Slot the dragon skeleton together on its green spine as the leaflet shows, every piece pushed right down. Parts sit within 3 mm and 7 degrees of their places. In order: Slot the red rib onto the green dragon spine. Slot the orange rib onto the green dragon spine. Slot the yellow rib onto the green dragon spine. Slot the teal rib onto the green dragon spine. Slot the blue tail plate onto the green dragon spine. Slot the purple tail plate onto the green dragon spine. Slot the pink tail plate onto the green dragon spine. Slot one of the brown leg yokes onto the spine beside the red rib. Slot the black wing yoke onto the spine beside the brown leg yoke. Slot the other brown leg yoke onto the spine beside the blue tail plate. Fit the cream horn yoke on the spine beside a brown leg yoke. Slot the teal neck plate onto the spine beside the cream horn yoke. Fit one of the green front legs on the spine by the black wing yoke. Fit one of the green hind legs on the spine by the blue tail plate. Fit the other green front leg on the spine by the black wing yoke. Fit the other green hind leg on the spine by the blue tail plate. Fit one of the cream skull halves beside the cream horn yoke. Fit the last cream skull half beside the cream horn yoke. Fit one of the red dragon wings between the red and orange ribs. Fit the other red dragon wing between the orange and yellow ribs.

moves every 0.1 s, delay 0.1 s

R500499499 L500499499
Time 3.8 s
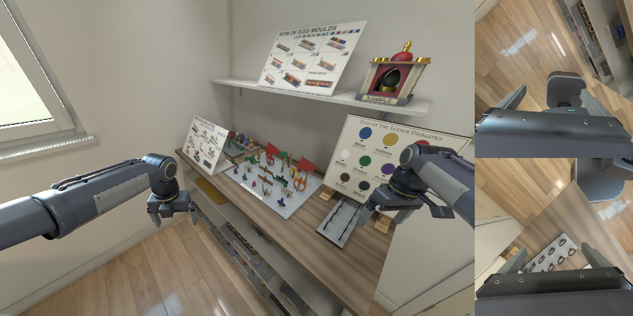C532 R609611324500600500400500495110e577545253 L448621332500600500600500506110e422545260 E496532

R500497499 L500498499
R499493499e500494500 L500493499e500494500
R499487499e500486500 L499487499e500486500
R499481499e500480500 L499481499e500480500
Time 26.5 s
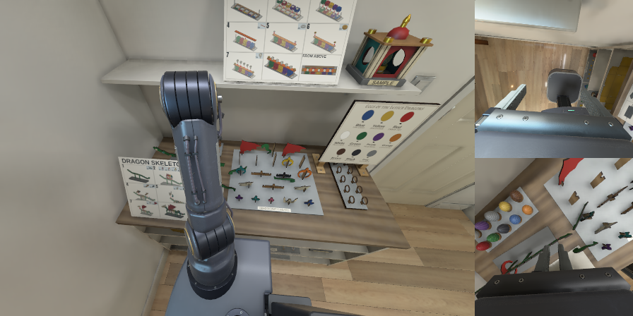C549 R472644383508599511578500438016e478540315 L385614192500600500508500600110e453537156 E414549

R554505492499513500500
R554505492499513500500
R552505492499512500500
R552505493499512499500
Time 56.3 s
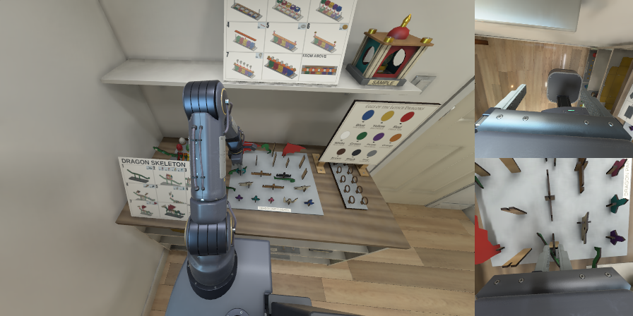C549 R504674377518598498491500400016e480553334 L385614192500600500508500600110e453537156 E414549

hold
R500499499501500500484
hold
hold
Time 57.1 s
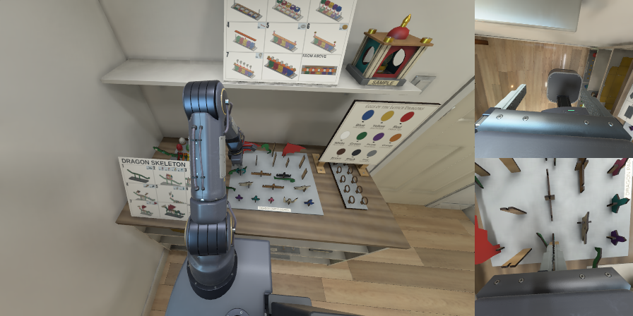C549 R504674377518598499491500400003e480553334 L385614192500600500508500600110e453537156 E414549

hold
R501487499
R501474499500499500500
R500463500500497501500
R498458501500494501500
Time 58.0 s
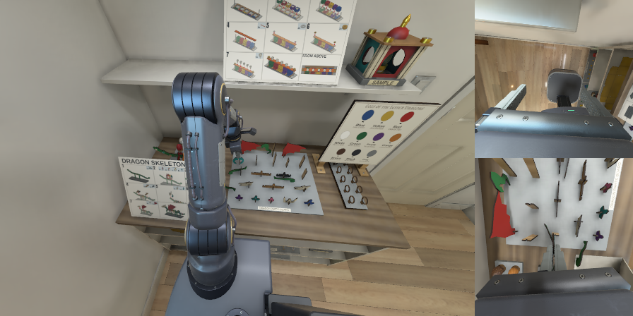C549 R501653378516599501506500400003e481542319 L385614192500600500508500600110e453537156 E414549

R472486503500483502500
R471489503500483501500
R469490503500482501500
R469491503500483501500
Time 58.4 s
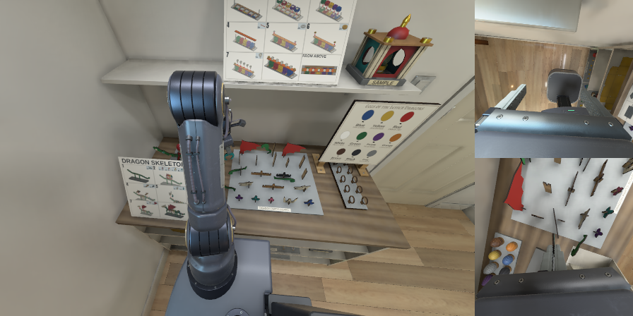C549 R487645380513599505535500406003e481540315 L385614192500600500508500600110e453537156 E414549

R469492503500483501500
R470493503500483501500
R469493503500483501500
R469493503501483500500
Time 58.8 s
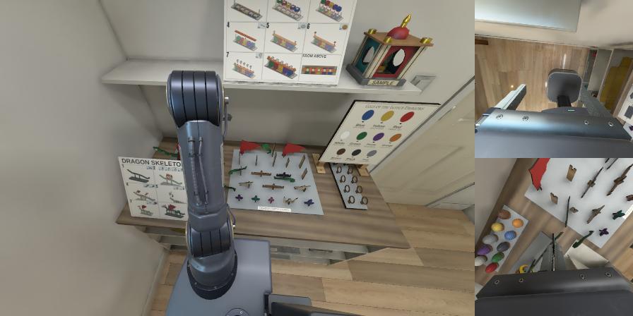C549 R473642381510599508558500419003e481539314 L385614192500600500508500600110e453537156 E414549

R470494503501483500500
R470494502501483500500
R471496502501483500500
R470497503501482500500
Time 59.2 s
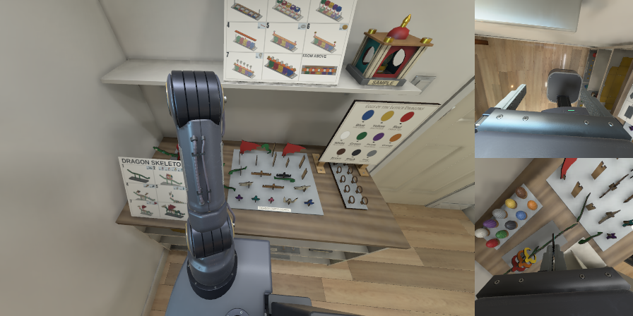C549 R460640383508599511578501437003e480540314 L385614192500600500508500600110e453537156 E414549

R472499503501483500500
R474502502501483500500
R476505503501483500500
R478509503501483500500e497506512
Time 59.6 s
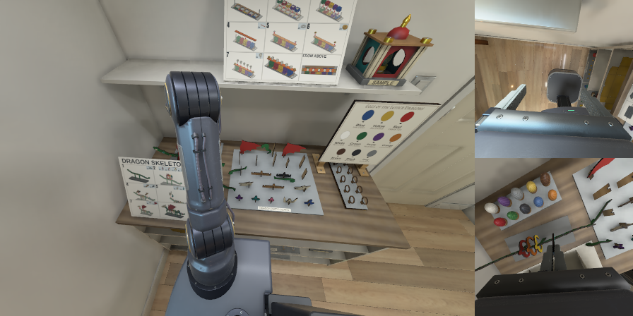C549 R448640384505599514591501459003e478541317 L385614192500600500508500600110e453537156 E414549

R483515502502484499500e497507513
R488519501502486499500
R493521500501491500500
R498521499
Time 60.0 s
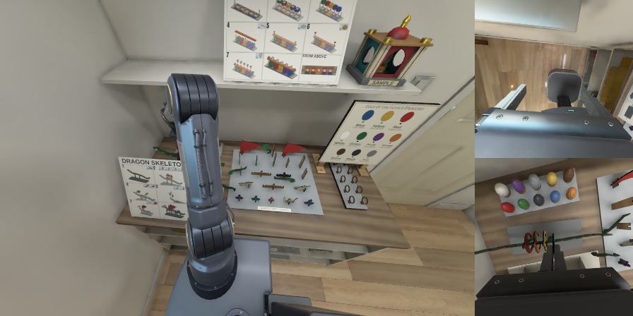C549 R440648386503598517598500481003e476544323 L385614192500600500508500600110e453537156 E414549

R501516499
R502510499500500500500
R502504499
hold
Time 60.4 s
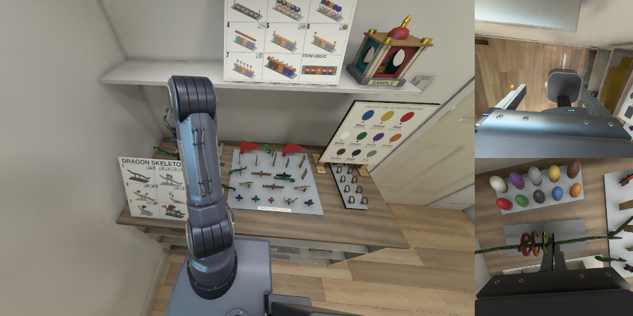C549 R440654386503599517598500482003e475547326 L385614192500600500508500600110e453537156 E414549

R501499499
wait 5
R500501500
R500503500
R501506499501501500500
R501507499
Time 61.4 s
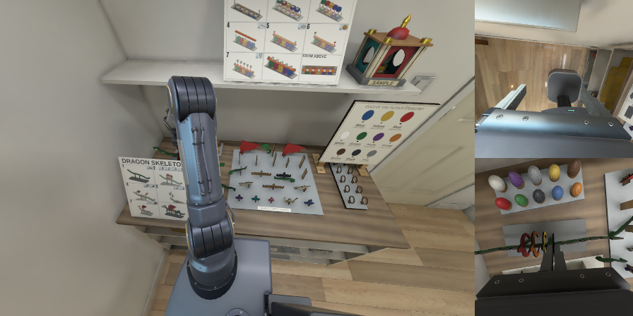C549 R440655386503599517598500482003e474547327 L385614192500600500508500600110e453537156 E414549

R501508499500500500500
R501508500
R501508499
R501506499
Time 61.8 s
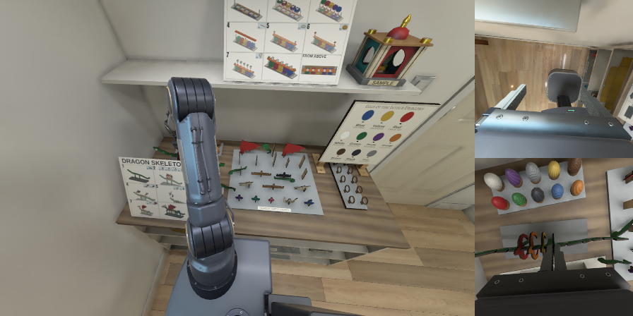C549 R440659386503598517598500481003e473549329 L385614192500600500508500600110e453537156 E414549

R501508499
R501506500
hold
hold
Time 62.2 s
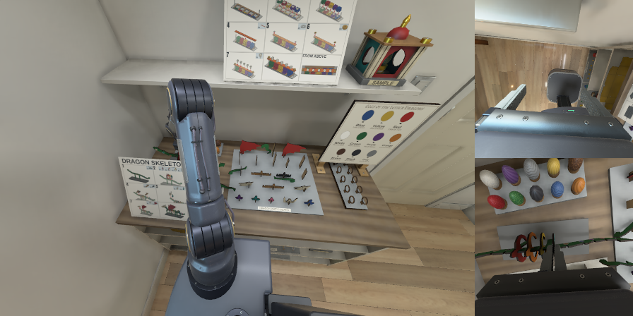C549 R440662386503598517598500481003e472550330 L385614192500600500508500600110e453537156 E414549

hold
R501501499500500500510
R501500499
hold
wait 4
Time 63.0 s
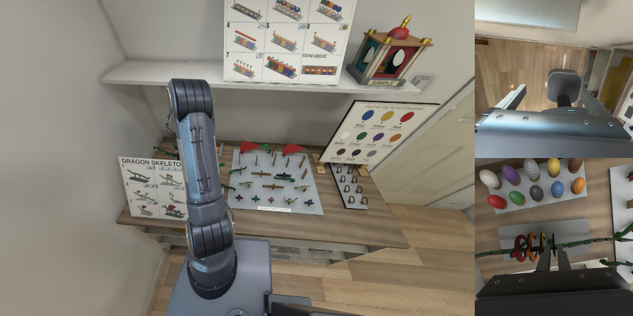C549 R440662386503598517598500481013e472550330 L385614192500600500508500600110e453537156 E414549

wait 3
R501487500
R502474499500501500500
R510467495500505501500
R521468491499510502500
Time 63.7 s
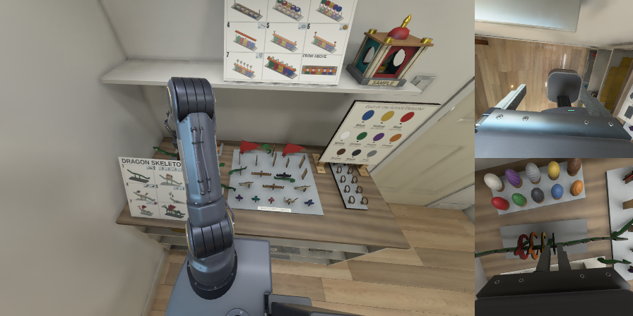C549 R440656386503598517598500481013e474548327 L385614192500600500508500600110e453537156 E414549

R533473487499512502500
R543479484499513502503
R548486482499513502500
R549490481498513502500
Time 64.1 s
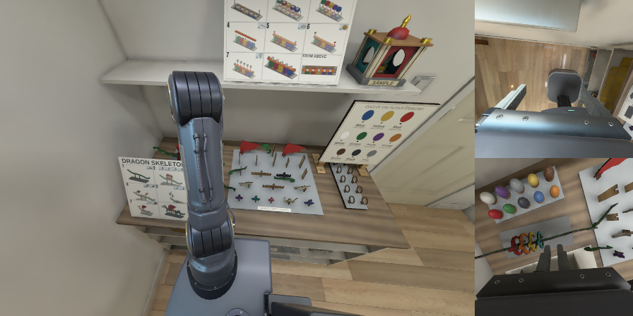C549 R451646381503599516594502467013e480540315 L386614192500600500508500600110e453537156 E414549

R551492481498513502500
R550493482499512502500
R551494481499511502500
R551495481499511502500
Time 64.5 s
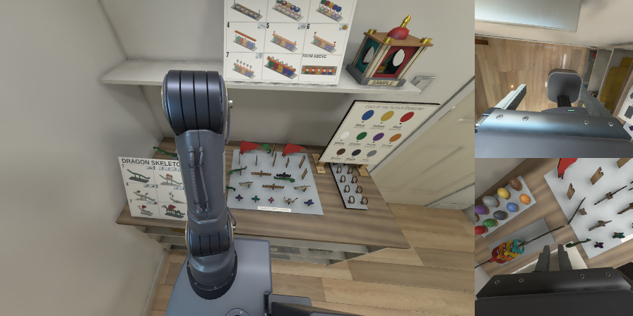C549 R475641373503599513585505447016e483536303 L385614192500600500508500600110e453537156 E414549

R550497481498511501500
R551498481498512501500
R551498481499511501500
R550498482499511501500
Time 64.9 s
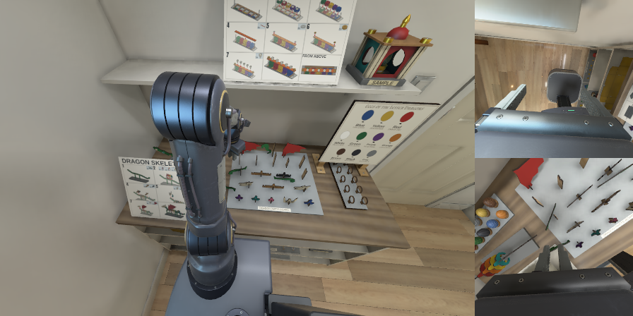C549 R496640364502599511574506433016e483534297 L385614192500600500508500600110e453537156 E414549

R550500481499511501500
R547501482499510501500
R534500488499507500500
R518500494499504500500
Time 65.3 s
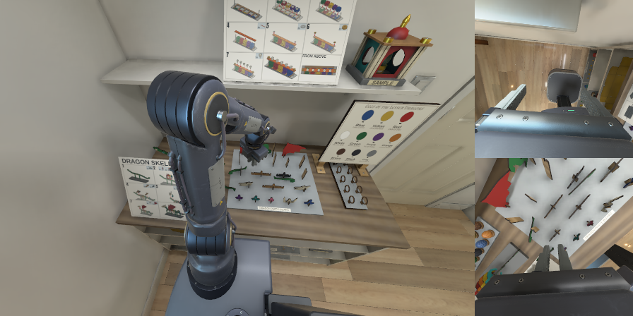C549 R518640356501600510562507422016e482534299 L385614192500600500508500600110e452537156 E414549

R511500496
R509500496500502500500
R509500496500502500500
R510500496500502500500
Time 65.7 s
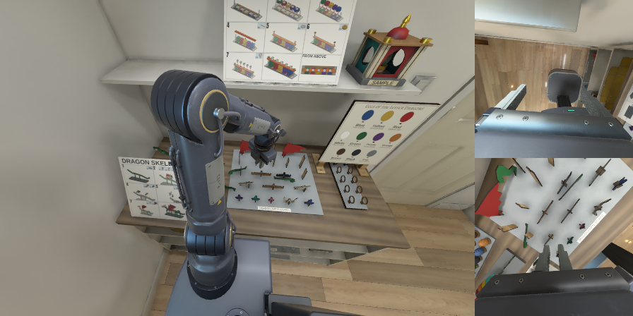C549 R524640354501600509558506419016e482535301 L385614192500600500508500600110e453537156 E414549

R510500496500502500500
R510500496499502500500
R510499496499502500500
R509500497500502500500e504501502
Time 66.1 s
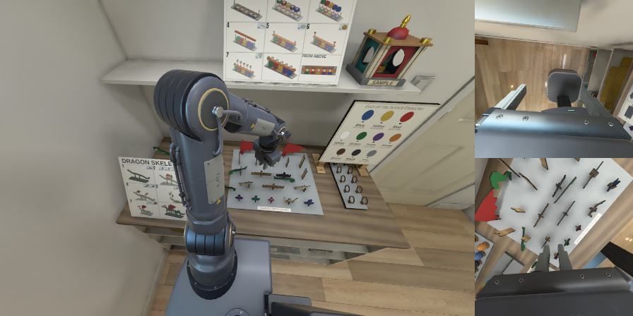C549 R527640353501600508556506418016e482536304 L385614192500600500508500600110e452537156 E414549

R509500496500502500500e506500500
R509500496500502500500e507500500
R511501496500503500500e507501501
R511501496500503500500e507501501
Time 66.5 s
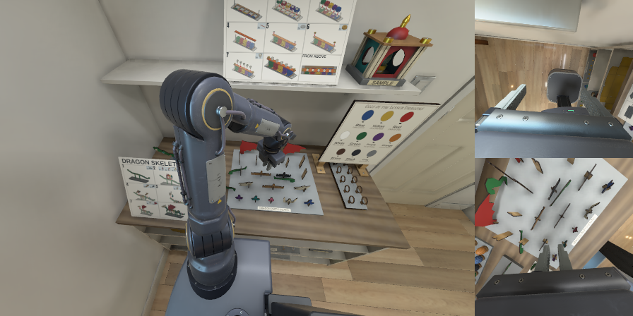C549 R532640351502600508554506416016e484536304 L385614192500600500508500600110e452537156 E414549

R510500496500502500500e506501501
R510500495499502500500e507501500
R510500496499502500500
R510501496500502500500
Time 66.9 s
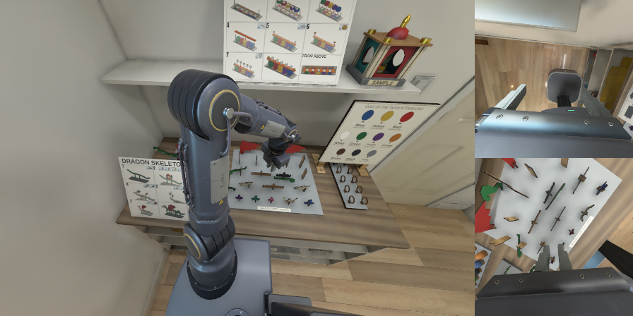C549 R536640349502600507550505414016e487536304 L385614192500600500508500600110e452537156 E414549

R511501496500503500500
R510501496
R512501496500503500500e518500491
R525502491500506501500e535503482
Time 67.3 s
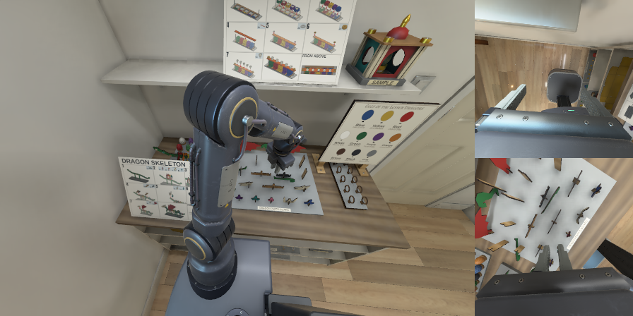C549 R540641348502600507548505412016e493536301 L385614192500600500508500600110e452537156 E414549

R540505485499510501500e550509476
R549510481498513501500
R550513481498513501500
R547515482499513501500
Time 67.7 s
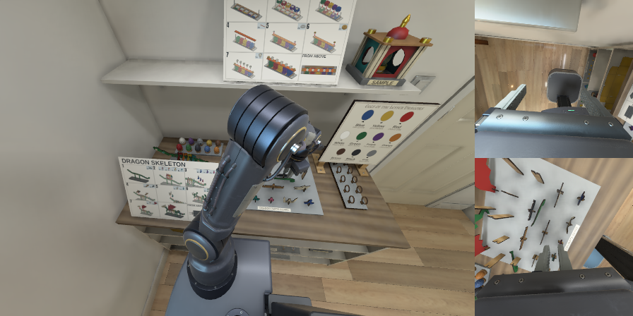C549 R555644342501600505535505406016e512539293 L385614192500600500508500600110e452537156 E414549

R546519482499514500500
R542524484498515500500e537523494
R538529486498515500500e536526496
R532534488498514500500
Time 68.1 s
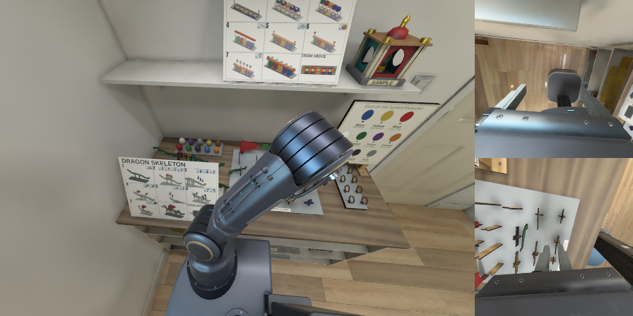C549 R575652335500600503514503401016e529548289 L385614192500600500508500600110e452537156 E414549

R523537491499513500500e529526499
R513534495499511499500e523523499
R507528498499508499500e516517502
R502519500e509510504
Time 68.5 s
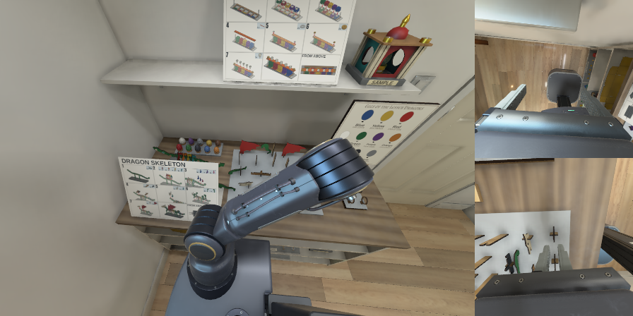C549 R586668331500600500495500400016e542560288 L385614192500600500508500600110e452537156 E414549

R500511500e504506503
R499505500
hold
R500499499500501500500
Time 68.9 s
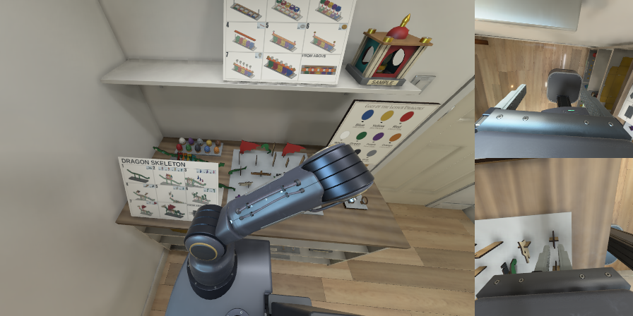C549 R586674331500600500492500400016e544563290 L385614192500600500508500600110e452537156 E414549

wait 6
R499500500
hold
R499500500
hold
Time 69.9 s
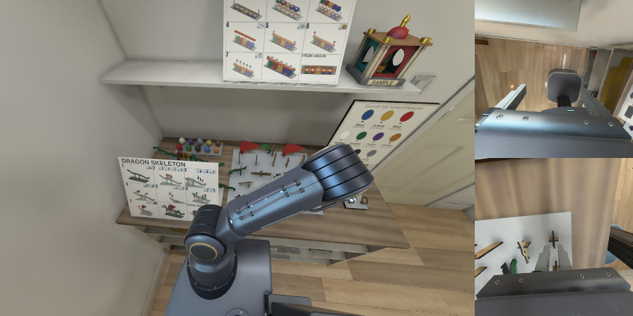C549 R586674331500600500491500400016e544563290 L385614192500600500508500600110e452537156 E414549

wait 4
R499507500e505505497
R499514500500499500500e510511495
R499517500e510512497
R500516500
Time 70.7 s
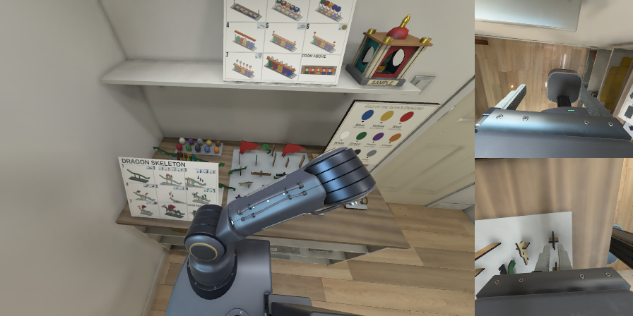C549 R586677331500600500491500400016e546566289 L385614192500600500508500600110e452537156 E414549

R500512500
R500507500
hold
hold
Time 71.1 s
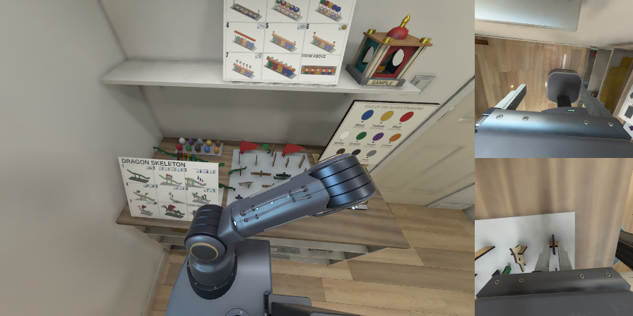C549 R586683331500600500492500400016e549569289 L385614192500600500508500600110e452537156 E414549

R499499500500500500484
hold
hold
hold
hold
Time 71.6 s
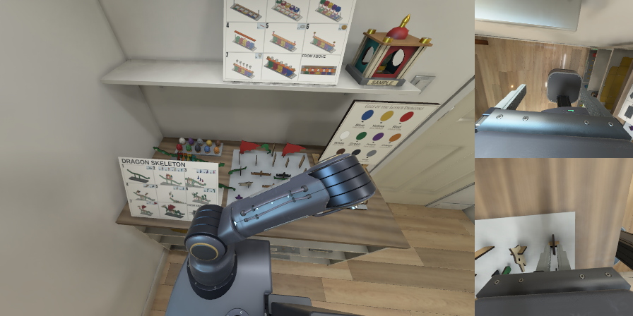C549 R586683331500600500492500400005e549569289 L385614192500600500508500600110e452537156 E414549

hold
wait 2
R500487500
R499475500
R493467502501495500500
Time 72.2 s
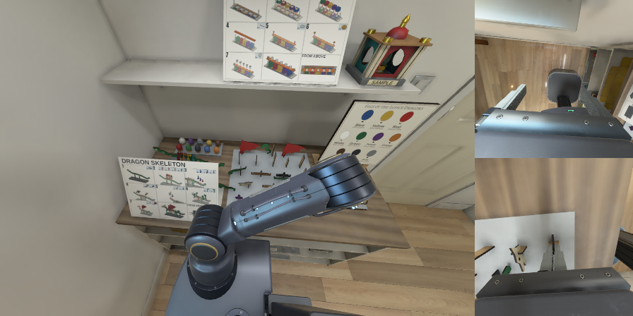C549 R586682331500600500492500400003e548568288 L385614192500600500508500600110e452537156 E414549

R485464504500489500500
R474467509500486500500
R462473514500484501500e476476502
R456479517501484502500e477479505
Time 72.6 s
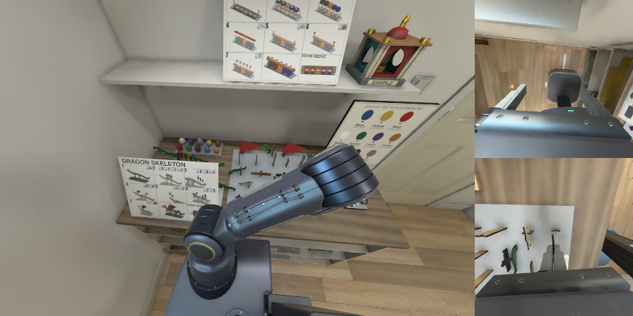C549 R580666333500600500505500400003e541559286 L385614192500600500508500600110e452537156 E414549

R454484518501485502500
R453487518501485502500
R453489518501486501500
R452490518501486501500
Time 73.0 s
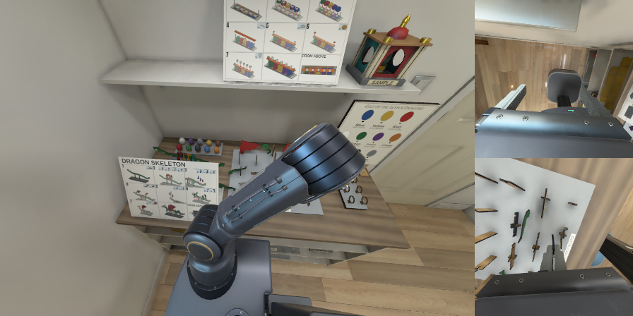C549 R560659341498600501529502404003e531550288 L385614192500600500508500600110e452537156 E414549

R452491518501486502500e482489508
R453492518501487502500
R452493519501487502500
R452494519502487502500
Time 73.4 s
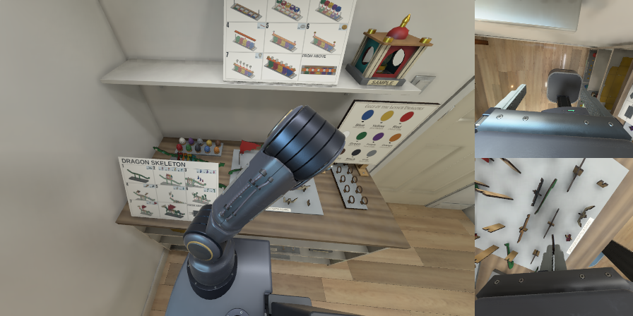C549 R542655348496600502546503411003e523545292 L385614192500600500508500600110e452537156 E414549

R452495518502487501500
R451495518501487501500e484495515
R452496518501487501500e485496516
R452496519502486501500e487498517
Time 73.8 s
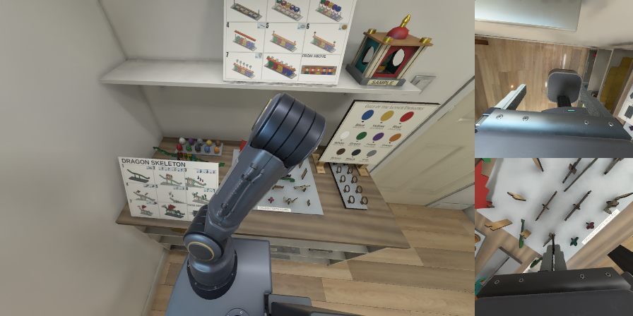C549 R518653357494600503564506424003e517543297 L385614192500600500508500600110e452537156 E414549

R452497519502486501500
R452498519501487500500
R453498518501487500500
R451499518501486500500
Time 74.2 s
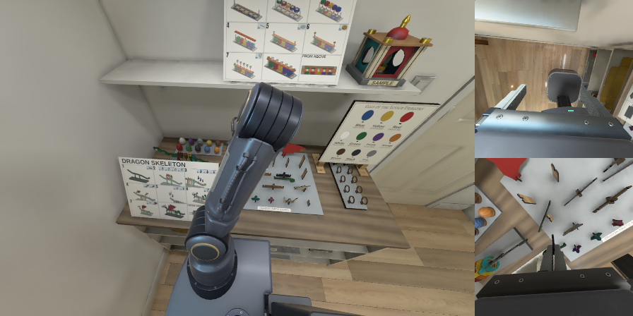C549 R497652366493600503578507438003e511543305 L385614192500600500508500600110e452537156 E414549

R453501518501485499500
R453502518501485498500
R453504518500485498500
R457506516500485497500
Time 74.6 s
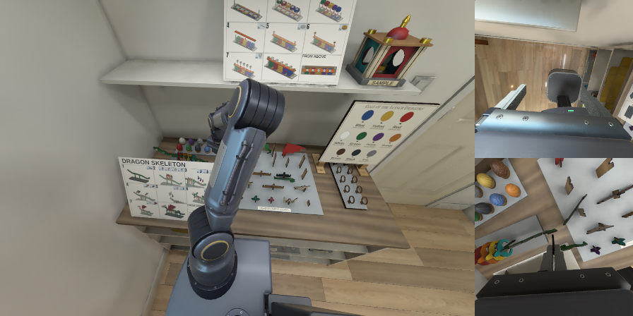C549 R479652373494600503589506455003e507546317 L385614192500600500508500600110e452537156 E414549

R460508514499486497500
R468509511499488497500e491520530
R478509508499491497500
R489508503
